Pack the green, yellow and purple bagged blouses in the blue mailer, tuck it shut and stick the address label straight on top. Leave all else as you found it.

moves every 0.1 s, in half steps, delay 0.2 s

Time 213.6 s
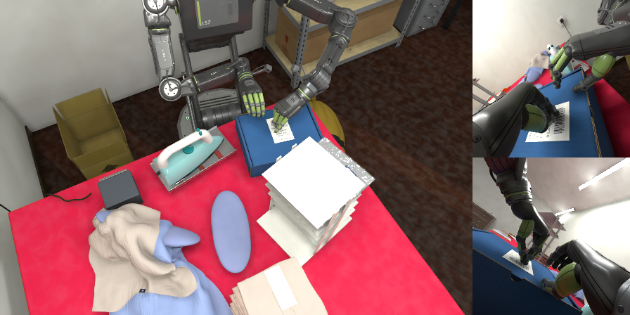C560 R518805471521557421514418444028t515525624i521569626m504569625r488569622l472572609e431803501 L535808464475595482578531554000t512454622i522453625m503449625r488449622l472410609e598767551

hold
hold
hold
hold
R498512501t502480501
hold
hold
hold
Rt503481501
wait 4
Rt502482502
hold
Rt502482501
hold
hold
Rt502481501
L497504500
Rt502480501 L499504496
L502506486
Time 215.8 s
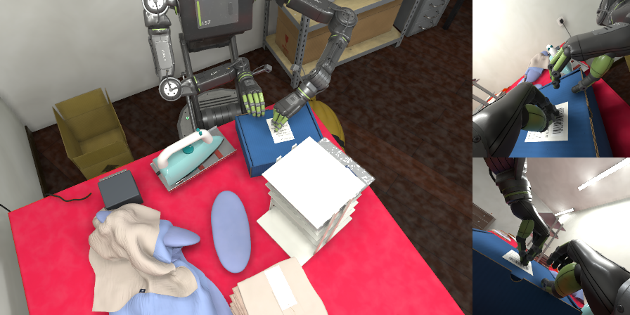C560 R518804471521557421514418445028t515525624i521569626m504569625r488569622l472572609e431803501 L535808464475595482578531554000t512454622i522452625m504449625r488449622l472410609e598767552

L505506474
L507506467
L508506461
L508508458
L510508457
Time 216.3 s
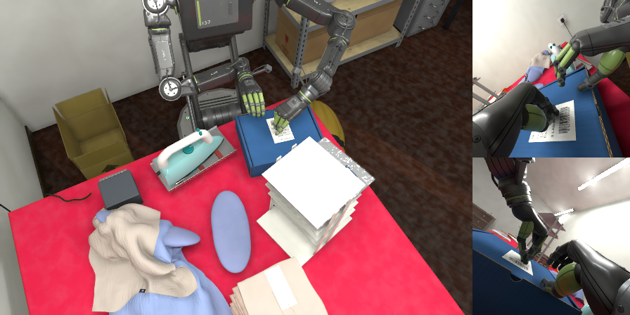C560 R518804471521557421514418445029t515525624i521569626m504569625r488569622l472572609e431803501 L536808460474595482578531554000t513454622i522452625m504449625r488449622l472410609e596767548

Rt501479501 L511508459
L509508463
L508508468
Rt501479500 L506508475
L503508485
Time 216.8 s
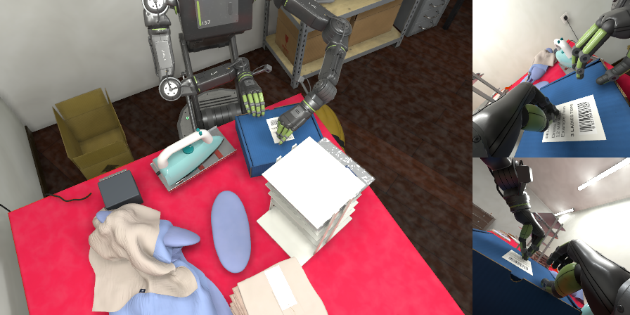C560 R518804471521557421514418445029t515525625i521569626m504569625r488569622l472572609e431803501 L539808450474595482578531554000t513454622i522451625m504449625r488449622l472410609e591769540

hold
hold
hold
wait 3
R498506501 L500502500t504494498i499504498m501503499r500499500l500501500
R497496502 L500494500t503506501i500493501m500492500r499492501l500503501
